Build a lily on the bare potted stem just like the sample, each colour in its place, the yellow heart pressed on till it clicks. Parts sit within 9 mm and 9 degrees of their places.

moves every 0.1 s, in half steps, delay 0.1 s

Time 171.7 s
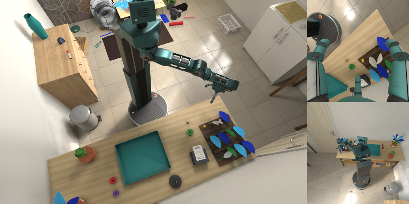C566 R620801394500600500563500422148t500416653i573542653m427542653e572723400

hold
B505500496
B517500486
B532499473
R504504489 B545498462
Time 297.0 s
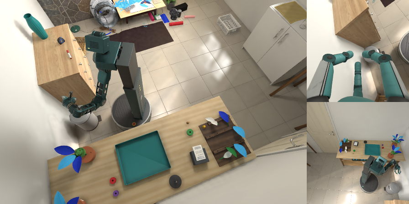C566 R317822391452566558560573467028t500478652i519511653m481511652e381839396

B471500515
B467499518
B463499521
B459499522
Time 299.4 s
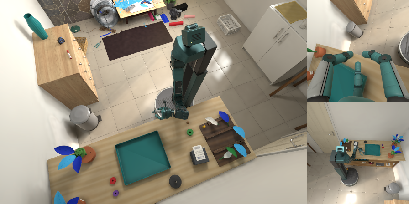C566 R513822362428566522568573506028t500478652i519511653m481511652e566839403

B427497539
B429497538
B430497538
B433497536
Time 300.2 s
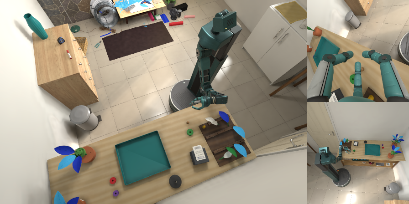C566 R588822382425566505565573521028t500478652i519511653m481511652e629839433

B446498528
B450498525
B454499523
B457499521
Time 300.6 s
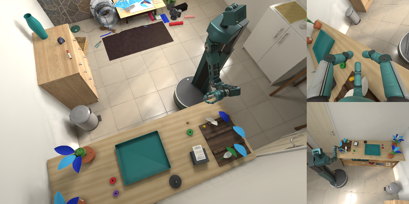C566 R616822394424565498563573526028t500478652i519511653m481511652e651839448

B461499519
B466499517
R497500500 B470499514
B474499512
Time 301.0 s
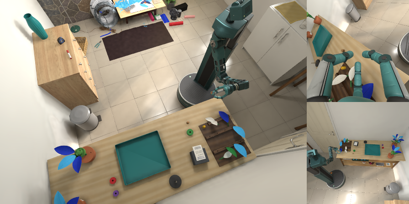C566 R634822404425565493561573530028t500478652i519511653m481511652e666839460

B478500509
B483500506
B487500506
B492500505
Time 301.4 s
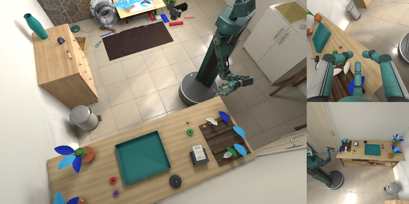C566 R643822410425566491560573532028t500478652i519511653m481511652e672839466

hold
B502500506
B506500515
B510500527
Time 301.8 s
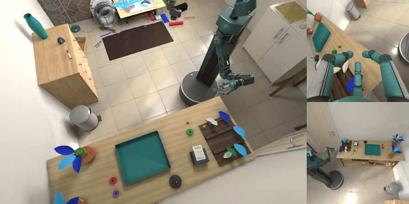C566 R645822411425566490560573533028t500478652i519511653m481511652e673839466

R501500499 B514500537
B518501546
B521501555
B524501562
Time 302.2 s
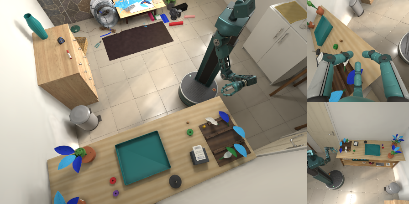C566 R654822405427566482556573539028t500478652i519511653m481511652e676839462

R502500499 B528502568
B530502575
B532503580
B533503583
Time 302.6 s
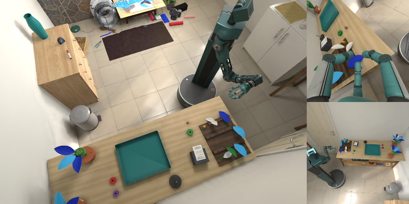C566 R671822396432566468547573549028t500478652i519511653m481511652e682839457

B534503584
B535503584
B535503584
B534503581
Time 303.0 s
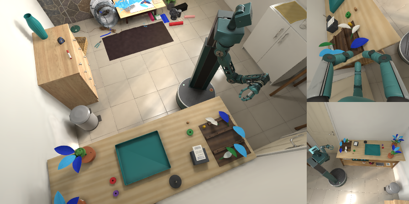C566 R694822391441566452534573559028t500478652i519511653m481511652e690839452

B532503578
B530503573
B528503566
B525502558
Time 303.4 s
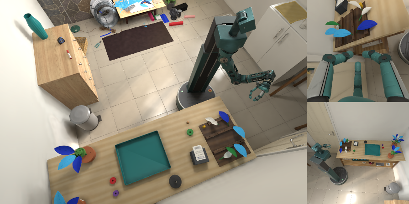C566 R717822391454566440519573565028t500478652i519511653m481511652e699839450

B522502549
R498500500 B518502542
B514502533
B510501523
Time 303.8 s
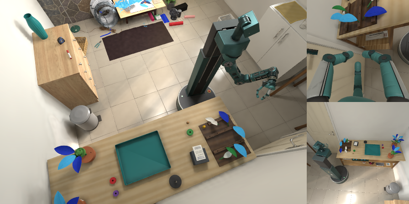C566 R731822394463566434510573568028t500478652i519511653m481511652e704839450

B506501513
R498498500
hold
R498500500
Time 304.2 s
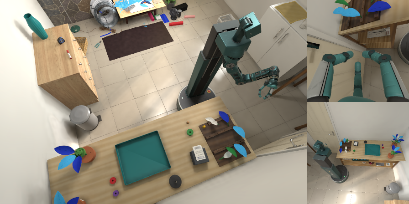C566 R734822394465566433507573568028t500478652i519511653m481511652e705839449

hold
hold
R479504482500508500500 B500500500
R453508466500516500500
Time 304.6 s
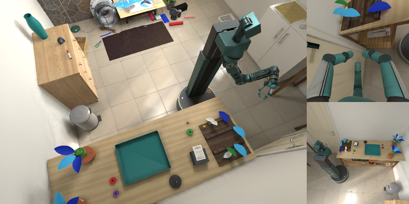C566 R733822394465566433508573568028t500478652i519511653m481511652e704839448

R430510456500524500500
R417510450500530498500
R403510448498534500500
R393510448498536500500
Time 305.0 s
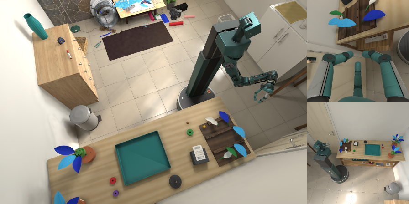C566 R717824384453566441521573565028t500478652i519511653m481511652e698842441

R389512445500538500500
R390510439500538500500
R391510435500534502500
R393508434500532502500
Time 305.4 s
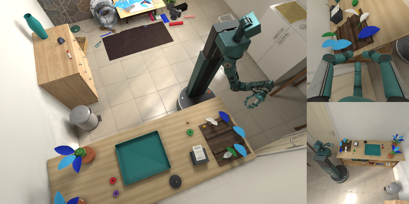C566 R693827372439566456538573557028t500478652i519511653m481511652e690845430

R396508432500528502500
R396508432500526502500
R397508438500524502500
R400508445500522500500
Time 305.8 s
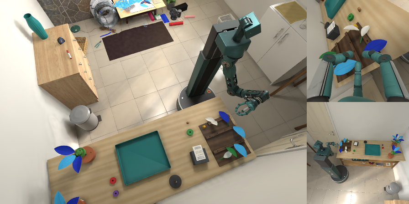C566 R670828358430565471549573548028t500478652i519511653m481511652e682844420

R408512454500518500500
R416514466500514500500
R429520476500510502500
R442524482500506500500
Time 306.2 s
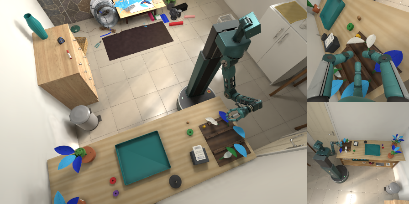C566 R650831350427566480555573541028t500478652i519511653m481511652e674845415

R455526489
R469526493498500500500
R485516495
hold
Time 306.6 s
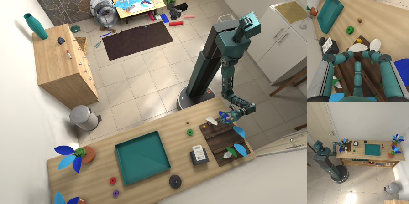C566 R642837347427566481556573540028t500478652i519511653m481511652e669846416

R500500500
hold
R498502500
R490508500
R480516499502498502500
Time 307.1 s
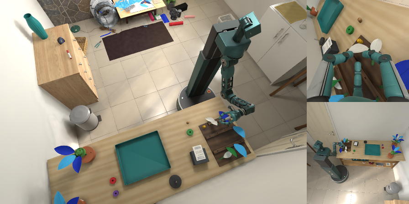C566 R641838347427566481555573540028t500478652i519511653m481511652e669847416

R474520496
R473522493500498500500
R477520494
R483516495
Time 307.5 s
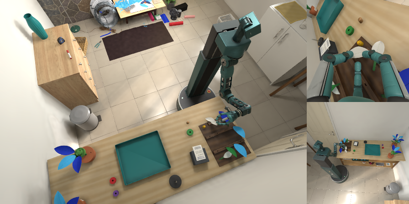C566 R635842346427565481554573541028t500478652i519511653m481511652e665849419

R488512496
R492508497
hold
hold
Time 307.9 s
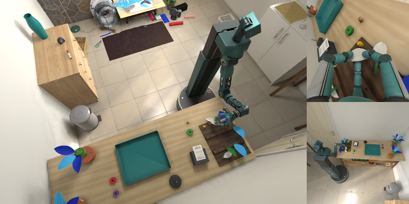C566 R633844345427565481554573541028t500478652i519511653m481511652e664849419

hold
Rt500504500i495497500m504498500
hold
Rt500504500m504498500
Rt500504500i495497500m504497500
Rt500504500i495497500m504497500
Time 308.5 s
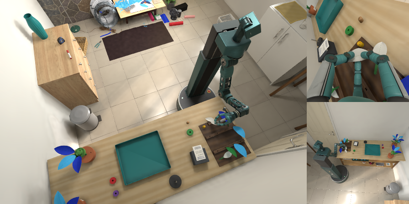C566 R633844345427565481554573541019t500482652i514508653m484509652e664849419

Rt500504500i495497500m504497500
Rt500504501i495497500m505497500
Rt500504500i495497499m505497500
Rt500505500i499499499m505497500
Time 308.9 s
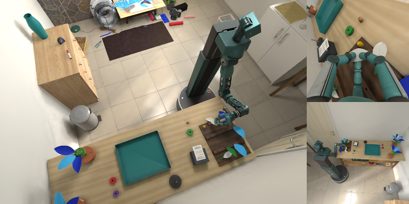C566 R633844346427565481554573541008t500487653i510506653m489506653e664849419

R500500500t500506500m501500500
Rt500505500m500500499
Rt500502498i494496497m506497497
Rt500504496i490494495m511494494
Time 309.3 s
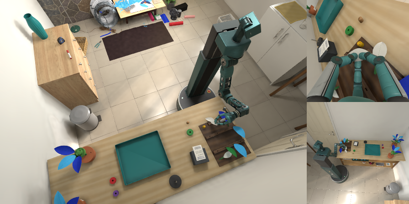C566 R633844346427565480554573541004t500491653i509505653m490506653e664849419

Rm512494494
R500496500t500505497
R498488500i492496496
R498478498i491495496
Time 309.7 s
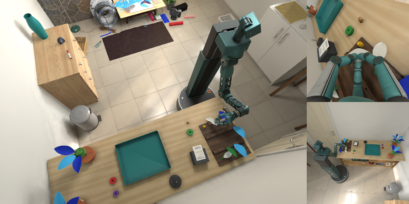C566 R633843346427565480554573541002t500491651i507504652m491505653e664849419

R498470498
R496466497i491495495
R496466497t500505497
R498474498m511494494
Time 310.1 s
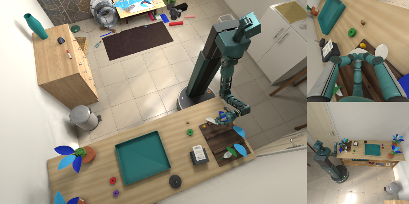C566 R633836345427565481554573541002t500491651i507504652m491505653e665847416

hold
R500496500t500506497i491495494
Rm512493493
Ri490494494
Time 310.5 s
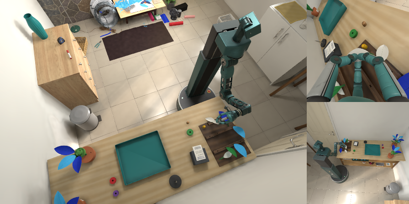C566 R633834345427565481554573541001t500492651i507504652m491505653e666847415

R506488501
R518466503
R530450505t500506497m513493493
R534444506i489494494
